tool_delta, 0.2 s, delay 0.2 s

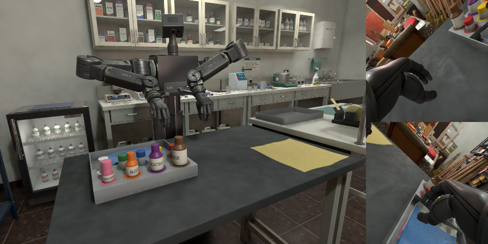R -84 205 817, 9 98 -19, 43 -21 -88, 23, tips 13 22 105, 20 57 105, 5 57 105, -9 34 55, -18 33 50. L 84 204 901, 1 100 -3, -45 3 89, 22, tips 13 -22 105, 20 -57 105, 6 -56 105, -8 -34 55, -18 -33 50. Base. Camera 327, -1 23 97, 100 4 0

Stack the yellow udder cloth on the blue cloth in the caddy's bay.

R500500500500500500501t500500499i500500500m500500500l500500500 L500500499500500500499t500501500i500499500m500500500r500500500l501500500 B515610500
